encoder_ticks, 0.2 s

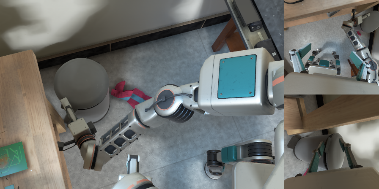R joints 93 3 -90 36 28 -92 63, 817 -311 346, 52 -71 -49, 25 -42 87, 60. L joints 149 10 -88 101 141 -112 128, 571 -16 772, 0 0 -100, 0 -100 0, 144. Torso joints 28. Camera 605 -44 1497, -6 -29 -95, -99 -9 9
3106,2087,1020,2454,2366,1001,2769,60,3747,2161,1052,3195,3648,768,3507,144,28

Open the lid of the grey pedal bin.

3115,2182,1053,2628,2402,939,2800,59,3746,2160,1051,3194,3648,768,3507,144,28
